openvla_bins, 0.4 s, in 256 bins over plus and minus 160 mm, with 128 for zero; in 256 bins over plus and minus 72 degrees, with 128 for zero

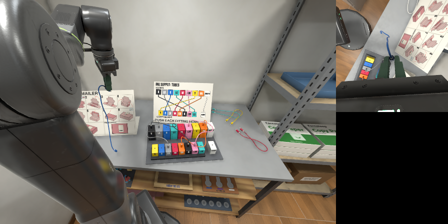R -248 -106 543, -18 73 66, -55 -63 55, 11. Base. Head -38 39. Camera 681, 0 -78 -62

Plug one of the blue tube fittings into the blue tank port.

155 131 145 128 128 128 0 128 128 128 128 128
